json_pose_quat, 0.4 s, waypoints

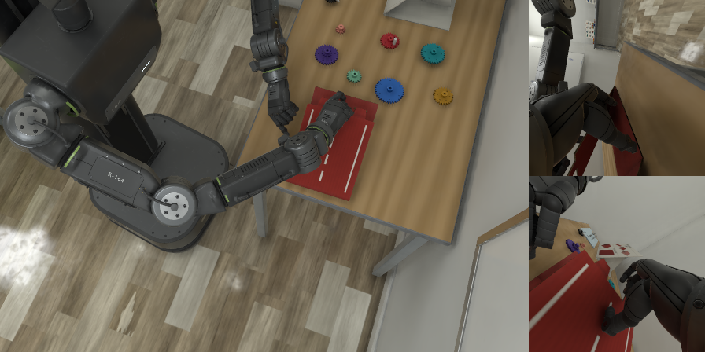R 555 218 99, 25 52 -82, -15 85 50, 32, tips 13 9 91, 13 70 92, 5 37 62, -9 33 56, -18 33 50. L 441 176 35, 62 3 -78, -17 98 -10, 48, tips 12 3 105, 12 -79 107, 5 -36 59, -8 -34 52, -18 -34 47. Base. Camera 680 -348 1160, -19 30 -94, 87 49 -2
{"right": {"position": [0.555, 0.218, 0.099], "rotation": [0.143, -0.038, 0.952, 0.267], "gripper": 0.032, "thumb": [0.013, 0.009, 0.091], "index": [0.013, 0.070, 0.092], "middle": [0.005, 0.037, 0.062], "ring": [-0.009, 0.033, 0.056], "little": [-0.018, 0.033, 0.050]}, "left": {"position": [0.441, 0.176, 0.035], "rotation": [0.328, -0.099, 0.939, -0.020], "gripper": 0.048, "thumb": [0.012, 0.003, 0.105], "index": [0.012, -0.079, 0.107], "middle": [0.005, -0.036, 0.059], "ring": [-0.008, -0.034, 0.052], "little": [-0.018, -0.034, 0.047]}, "base": [0.000, 0.000, 0.000]}

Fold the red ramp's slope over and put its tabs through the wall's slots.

{"right": {"position": [0.560, 0.186, 0.051], "rotation": [0.154, -0.056, 0.970, 0.178], "index": [0.012, 0.071, 0.092], "middle": [0.006, 0.036, 0.063]}, "left": {"position": [0.436, 0.227, 0.090], "rotation": [0.278, -0.116, 0.948, -0.098], "gripper": 0.054, "thumb": [0.012, 0.006, 0.105], "index": [0.012, -0.085, 0.106], "middle": [0.005, -0.037, 0.062], "ring": [-0.008, -0.033, 0.056], "little": [-0.018, -0.033, 0.050]}, "base": [0.000, 0.000, -0.001]}
